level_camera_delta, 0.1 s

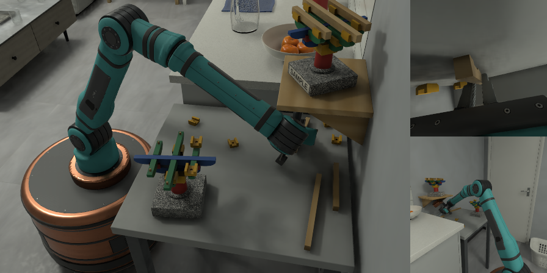R 252 788 950, 36 57 74, -90 0 43, 13. Base. Camera 805, -4 64 77, 100 7 0

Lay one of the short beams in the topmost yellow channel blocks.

R498497496500500500487 B500500500
